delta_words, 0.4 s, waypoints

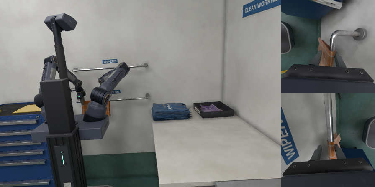R -372 452 1826, 1 94 34, -1 34 -94, 43. L -609 458 1809, 1 94 35, 1 -35 94, 42. Base. Camera 1420, -1 22 98, 100 7 0

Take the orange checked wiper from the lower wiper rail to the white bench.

R down 1 near 4 tipaway 0 close 13 L up 1 away 4 tipaway 0 close 14 B500500500
